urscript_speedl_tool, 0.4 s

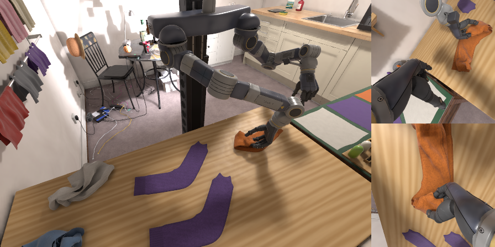R 292 625 578, -86 50 11, 50 86 -7, 24, tips 15 27 124, 21 66 125, 4 66 125, -12 67 121, -28 69 109. L 560 526 734, 0 100 0, 9 0 100, 70, tips 15 12 123, 15 -103 125, 6 -43 74, -10 -40 66, -22 -39 60. Base. Camera 1449, -2 67 74, 100 3 0

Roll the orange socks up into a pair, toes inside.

speedl(in_tool([-0.001, 0.014, -0.041, -0.13, 0.00, -0.01]), a=5) # right
rq_move(184) # right
set_thumb([0.000, 0.000, 0.000]) # right
set_index([0.000, 0.002, 0.000]) # right
set_middle([0.000, 0.003, 0.000]) # right
set_ring([0.000, 0.003, 0.000]) # right
set_little([0.000, 0.002, 0.000]) # right
speedl(in_tool([0.000, 0.000, 0.000, 0.00, 0.00, 0.00]), a=5) # left
rq_move(68) # left
set_thumb([0.000, 0.000, 0.000]) # left
set_index([0.000, 0.000, 0.000]) # left
set_middle([0.000, 0.000, 0.000]) # left
set_ring([0.000, 0.000, 0.000]) # left
set_little([0.000, 0.000, 0.000]) # left
set_base([0.000, 0.000, 0.000])
